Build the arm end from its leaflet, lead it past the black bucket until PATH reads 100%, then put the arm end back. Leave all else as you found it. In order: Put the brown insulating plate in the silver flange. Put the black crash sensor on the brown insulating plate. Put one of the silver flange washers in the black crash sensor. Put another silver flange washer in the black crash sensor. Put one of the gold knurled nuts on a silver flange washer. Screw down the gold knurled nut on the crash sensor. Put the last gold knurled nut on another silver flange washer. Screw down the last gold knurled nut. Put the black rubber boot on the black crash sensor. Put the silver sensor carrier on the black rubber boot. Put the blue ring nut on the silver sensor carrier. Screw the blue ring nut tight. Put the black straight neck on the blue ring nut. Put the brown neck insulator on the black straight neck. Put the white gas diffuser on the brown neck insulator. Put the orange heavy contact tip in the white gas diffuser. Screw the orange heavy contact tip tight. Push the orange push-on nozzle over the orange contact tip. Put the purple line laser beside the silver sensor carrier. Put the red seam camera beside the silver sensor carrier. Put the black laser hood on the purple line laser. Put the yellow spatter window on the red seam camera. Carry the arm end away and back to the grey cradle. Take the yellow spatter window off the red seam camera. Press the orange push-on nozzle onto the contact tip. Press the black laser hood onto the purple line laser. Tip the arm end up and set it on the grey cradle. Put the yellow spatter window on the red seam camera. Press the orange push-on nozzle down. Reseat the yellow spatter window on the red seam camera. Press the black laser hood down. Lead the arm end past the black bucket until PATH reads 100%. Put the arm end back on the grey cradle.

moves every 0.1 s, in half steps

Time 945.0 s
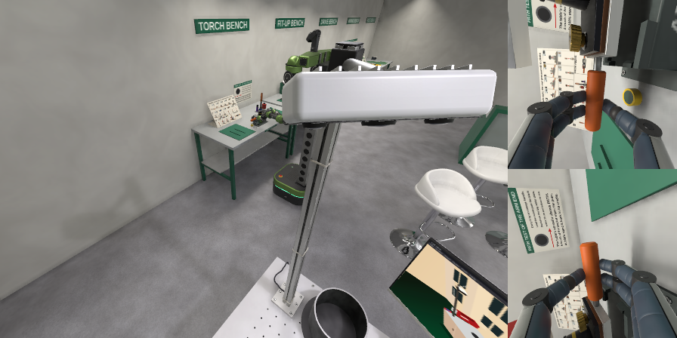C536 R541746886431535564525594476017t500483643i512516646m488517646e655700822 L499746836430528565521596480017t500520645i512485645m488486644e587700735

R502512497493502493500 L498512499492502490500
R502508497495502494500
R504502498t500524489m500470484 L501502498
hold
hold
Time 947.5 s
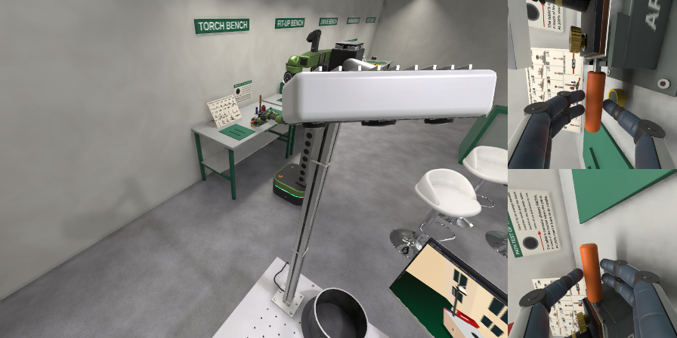C536 R541753886433539563528592473025t500478644i512520647m488521646e652700823 L499753836432534565525594477026t500524645i512480646m488481645e585700737

Rt500495501i500506500m500506500 Lt500506500m500491501
R501500498i500505500 Li500493501
Lm500496500
Lm500498500
hold
Rt500499500
hold
L504498498
L512494489
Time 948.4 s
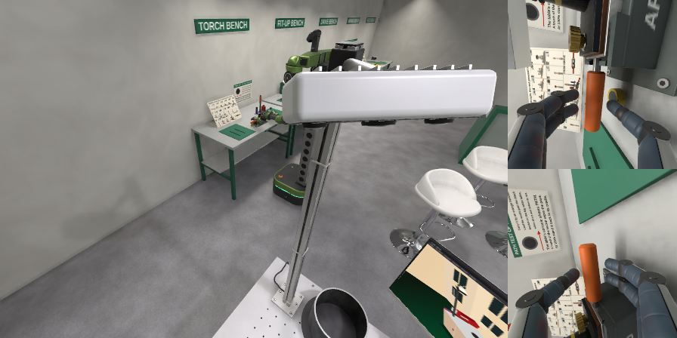C536 R541753886433540563529592472036t500473645i512526647m488526647e652700823 L499753836432534565525594477039t500529645i512473647m488473646e585700737

L525488478
L541478462
L550470449498504503500t500504500i500495500m500495500
L547458435486524517500t500513500i500487500m500486500
L537448429473548532500i500487500
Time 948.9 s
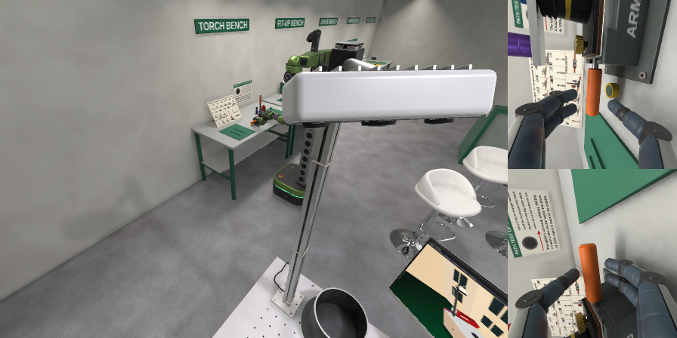C536 R541753886433540563529592473036t500473645i512526647m488526647e652700823 L506749830433534566523594475047t500533645i512468647m488469646e591699729

L525444429460572548500
L517444437451584553500m500496500
L512446445445590559500
L507448451441592561500
L497448466439592563500
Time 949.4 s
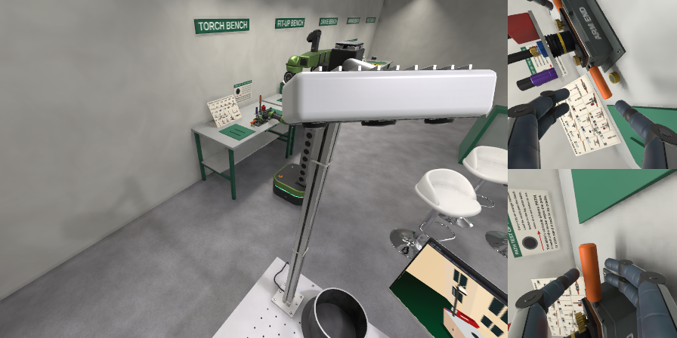C536 R541753886433540563529592473036t500473645i512526647m488526647e652700823 L510739818461539583472581449065t500542645i512459647m488459646e601698723

L486450481438590562500
L473460503438592562500
L465472522436594558500
L460484536435594555500
L463492543435592552500
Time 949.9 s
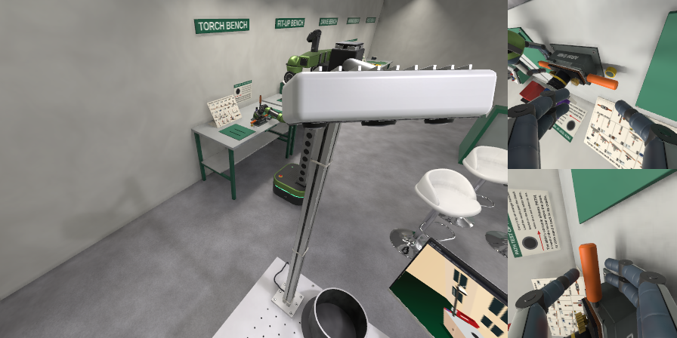C536 R541753886433540563529592472036t500473645i512526647m488526647e652700823 L506732819492563577417538459065t500542645i512459647m488459646e593699731

L469498544436592550500
L473502547434594549500
L475506546434594546500
L479510548432596545500
L481516548430598544500
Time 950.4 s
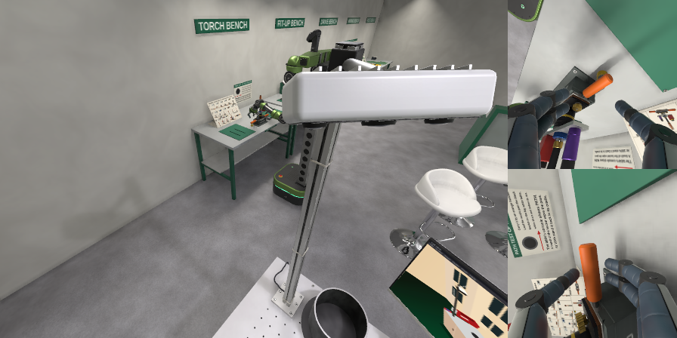C536 R541753886433540563529592473036t500473645i512526647m488526647e652700823 L501734827505590543401501510065t500542645i512459647m488459646e578699743

L485520550432596543500
L487528554442582531500
L488536555454560517500
L490534549468538504500
L494528537478524500500
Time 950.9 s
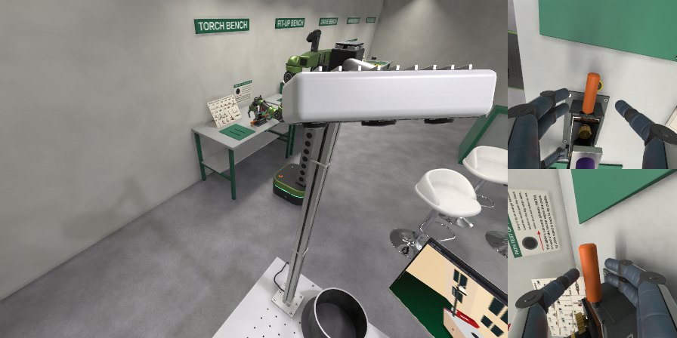C536 R541753886433540563529592472036t500473645i512526647m488526647e652700823 L498740836500600506419497558065t500542645i512459647m488459646e568696757

R501498498 L496518524
L500510514493508500500
hold
hold
hold
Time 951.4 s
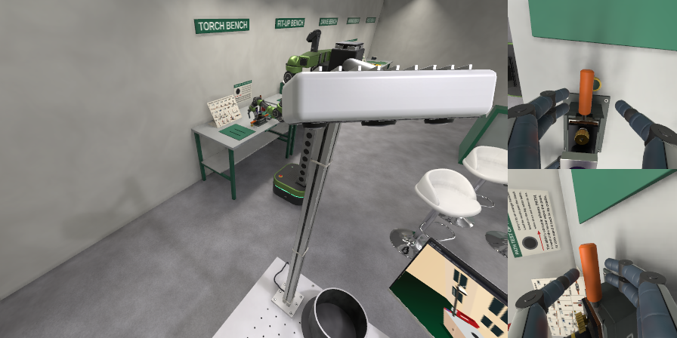C536 R541753886433540563529592472036t500473645i512526647m488526647e652700823 L497743840501600500423501563065t500542645i512459647m488459646e565694762

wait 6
L499500497
R500500500
hold
hold
hold
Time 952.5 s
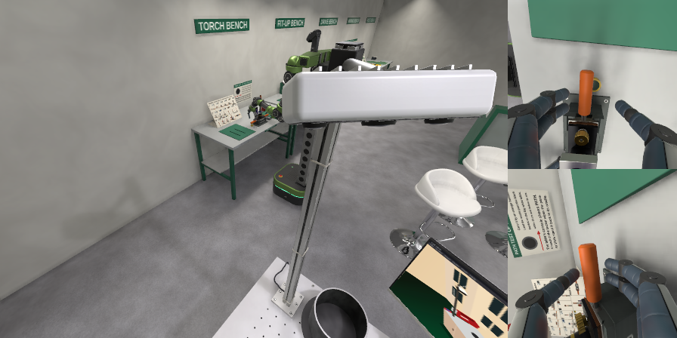C536 R541754886433540563529592472036t500473645i512526647m488526647e652700823 L497743840501600500423501563065t500542645i512459647m488459646e565694762

L498518499
L495538497
L495560497502500501500
R501498498 L497570498
L499574497
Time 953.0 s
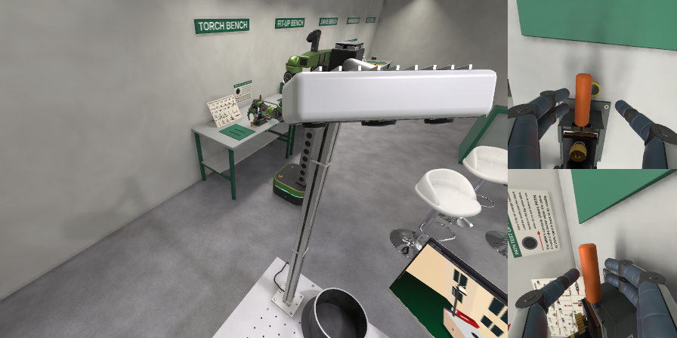C536 R541754886433540563529592472036t500473645i512526647m488526647e652700823 L496750839500600500423500563065t500542645i512459647m488459646e565694762

L501570498
L501560498
L503546499
L503530499
hold
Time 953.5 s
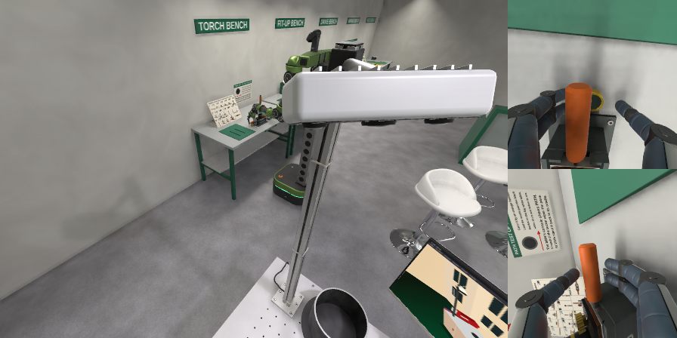C536 R541754886433540563529592472036t500473645i512526647m488526647e652700823 L496761839500600500423500563065t500542645i512459647m488459646e565694762

hold
Lt500496500i500504500m500504500
Lt500488500i500512500m500512500
Lt500488500i500512500
Lt500488500i500512500m500512500
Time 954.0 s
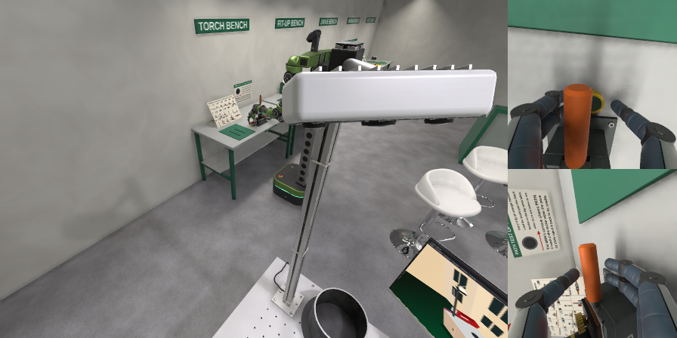C536 R541754886433540563529592472036t500473645i512526647m488526647e652700823 L496762839500600500423500563048t500533645i512467647m488468646e565694762

Lt500488500i500512500m500512500
Lt500488500i500512500m500512500
Lt500490500i500511500m500511500
Lt500492497i500507498m500506498
Lt500481492i500515494m500513495
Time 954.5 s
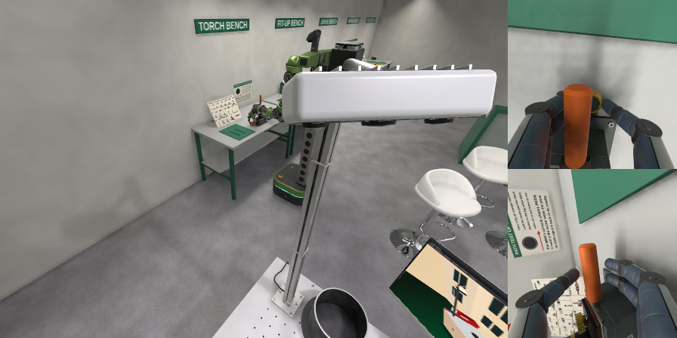C536 R541754886433540563529592472036t500473645i512526647m488526647e652700823 L496762839500600500423500563024t500521646i512479647m488480647e565694762

Lt500471484i500523489m500521490
Lt500471484i500524489m500523490
Lt500471485i500524490m500526489
hold
Lt500473486
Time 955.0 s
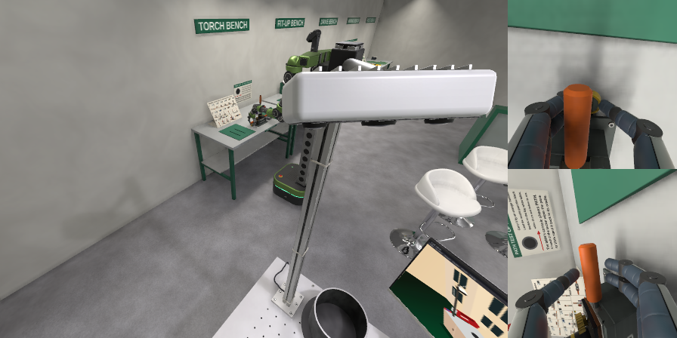C536 R541754886433540563529592472036t500473645i512526647m488526647e652700823 L496762839500600500423500563020t500517643i512481646m488480646e565694762

Li500525489
hold
hold
L502496497
L505492496
L507490493
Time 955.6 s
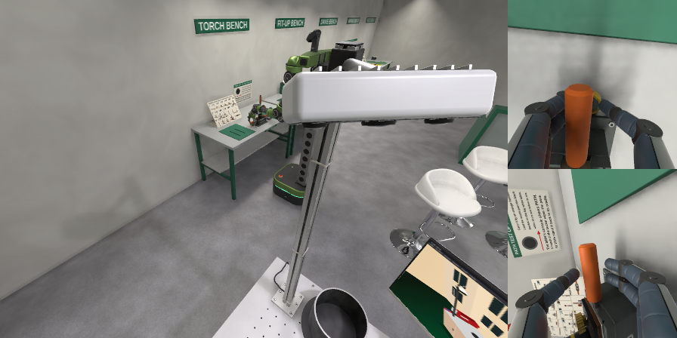C536 R541754886433540563529592472036t500473645i512526647m488526647e652700823 L496762839500600500423500563020t500517643i512480646m488480646e565694762

L510490490
L508492488
hold
hold
L502496497
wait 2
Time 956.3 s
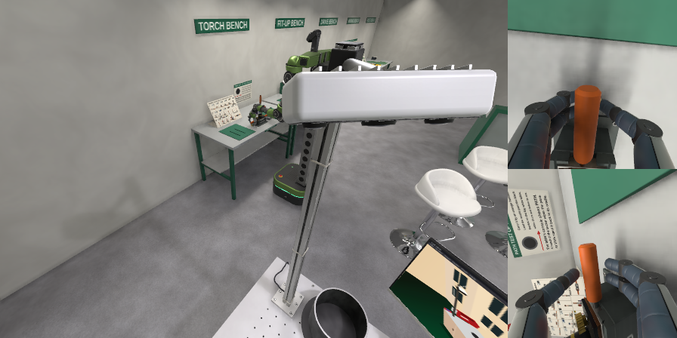C536 R541754886433540563529592472036t500473645i512526647m488526647e652700823 L497761838500600500423500563020t500517643i512480646m488480646e566695760

hold
hold
L490498486500494500500
L481498472500490500500t500473487i500526488m500527488
L467496453500482500500
L459496443500478500500
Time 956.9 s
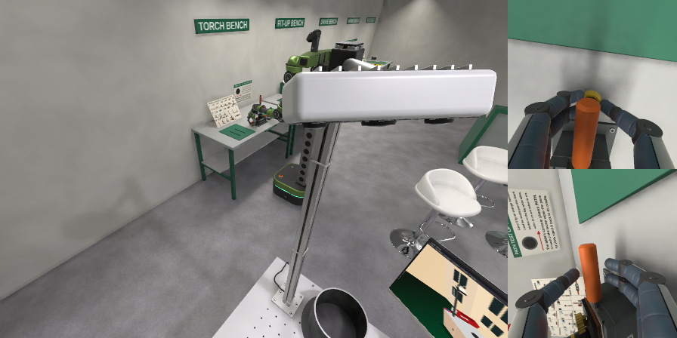C536 R541754886433540563529592472036t500473645i512526647m488526647e652700823 L494760834500600500419500559020t500518644i512481646m488480646e566695759

L455494435500474500500
L455488435500474500500
L469456440500476500500
L486422446499478502500
L514390456499480502500
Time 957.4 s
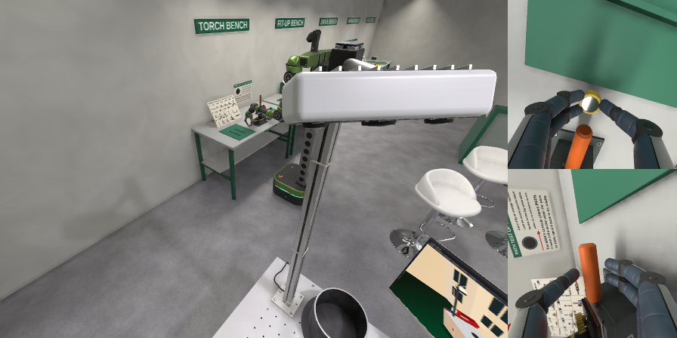C536 R541754886433540563529592472036t500473645i512526647m488526647e652700823 L488754822500600501411500545020t500518644i512481646m488480646e566696755

L540376464499482502500
L560370473500482500500
L575370479498482499500
L582370484498482499500
L586372484498482499500
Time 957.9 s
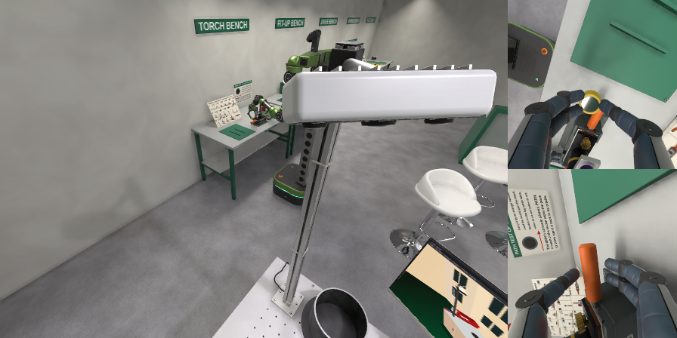C536 R541754886433540563529592473036t500473645i512526647m488526647e652700823 L499730817499600501406499534020t500518644i512481646m488480646e572698751

L589374491498480499500
L595380500498480499500
L604392519499480497500
L609406539499482497500
L615430563499482497500
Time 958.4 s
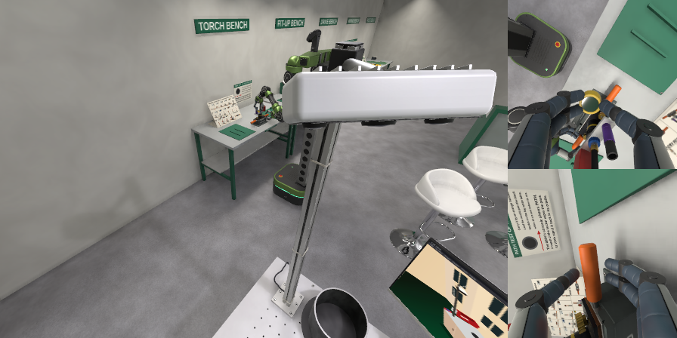C536 R541753886433540563529592473036t500473645i512526647m488526647e652700823 L517709820499600501402499522020t500518644i512481646m488480646e575698752

L614450581498482499500
L612470598498482499500
L610484605498482499500
L609490610500484500500
L605494612501486498500
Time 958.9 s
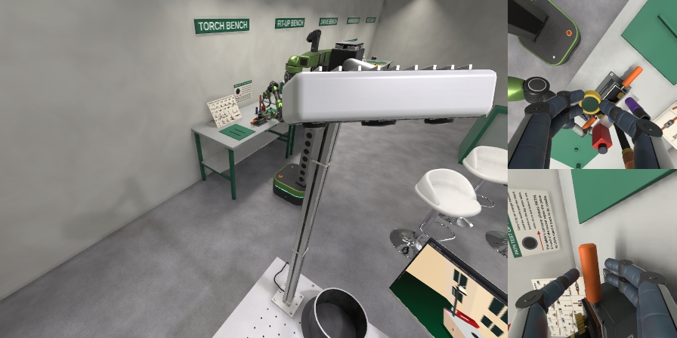C536 R541754886433540563529592472036t500473645i512526647m488526647e652700823 L538704838499600500401499511020t500518644i512481646m488480646e576695765

L601494614t500474487i500526488
L589496618
L549498622
L505500623
L452502611
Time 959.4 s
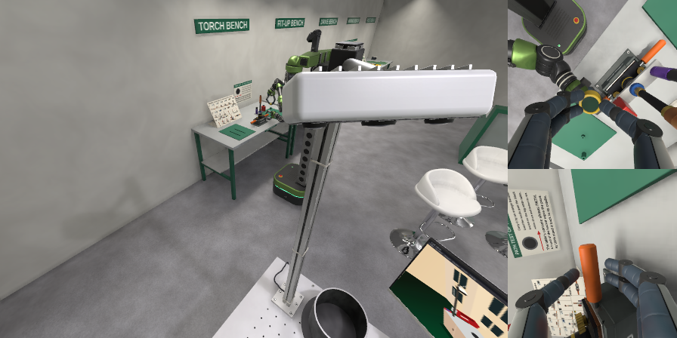C536 R541754886433540563529592472036t500473645i512526647m488526647e652700823 L549704861500600499400500508020t500518644i512481646m488480646e579688782

L417504596
L402510571
L406516552
L427518532502500501500
L449518518
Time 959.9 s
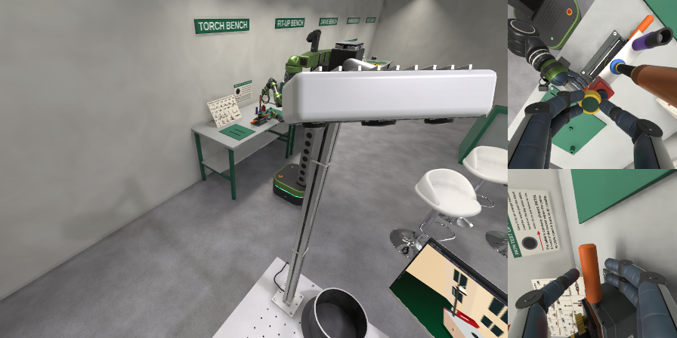C536 R541754886433540563529592472036t500473645i512526647m488526647e652700823 L533706874500600499400501508020t500518644i512481646m488480646e572679794

L468514507
L481510504
hold
hold
L497500498
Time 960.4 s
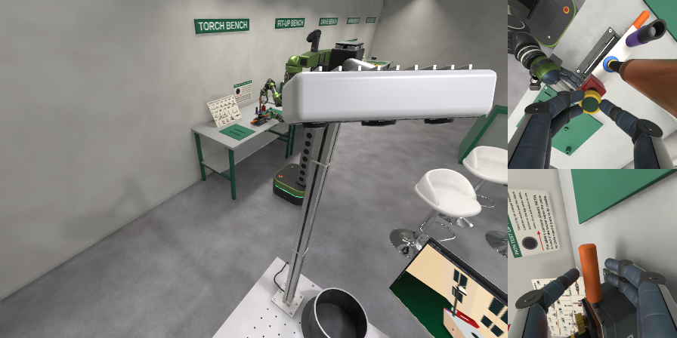C536 R541754886433540563529592472036t500473645i512526647m488526647e652700823 L530708875500600500400500508020t500518644i512481646m488480646e570678794

hold
Lt500474488m500527487
hold
hold
L499504497502500497500
L498510496502500494500
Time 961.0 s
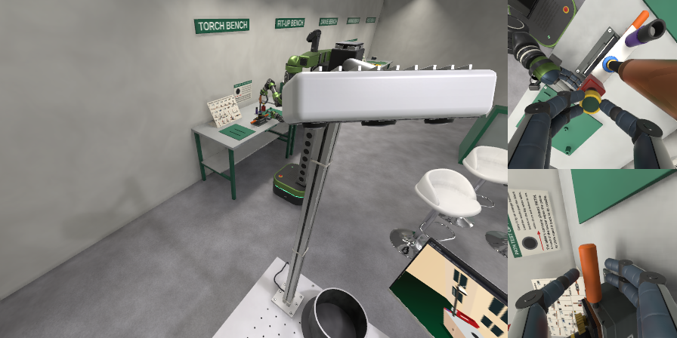C536 R541754886433540563529592472036t500473645i512526647m488526647e652700823 L530708875500600500400500508020t500518644i512481646m488481646e570678794

L495514497501500491500
L495514497500500493500
L498512499
L501512498
L501512498
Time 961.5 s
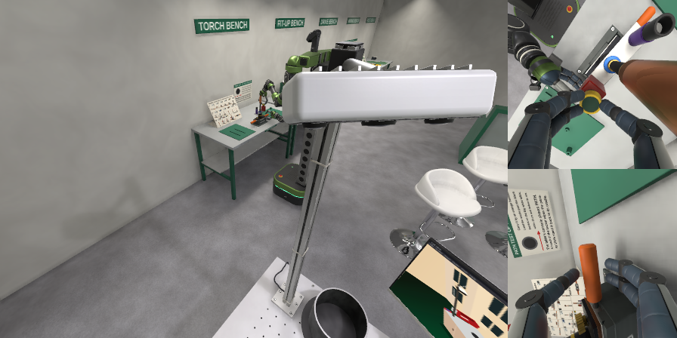C536 R541754886433540563529592472036t500473645i512526647m488526647e652700823 L529711875504600500400504508020t500518644i512481646m488481646e568678794

L502512497
L499512497
L499514497
L499512497
hold
